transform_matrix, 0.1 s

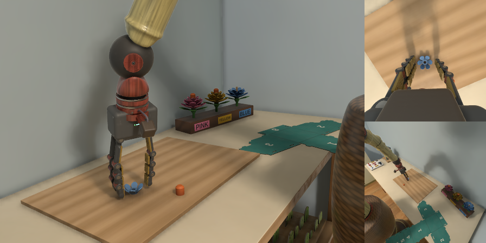R 532 301 39, 20 -6 -98, -26 -96 1, 56. Base. Camera -35 701 350, 69 -68 -26, -71 -70 -5
matrix: 0.945 -0.262 0.196 0.532 -0.255 -0.965 -0.063 0.301 0.205 0.009 -0.979 0.039; gripper: 0.056
base: 0.000 0.000 0.000

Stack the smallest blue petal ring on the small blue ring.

matrix: 0.945 -0.261 0.197 0.532 -0.254 -0.965 -0.061 0.301 0.206 0.007 -0.978 0.039; gripper: 0.040
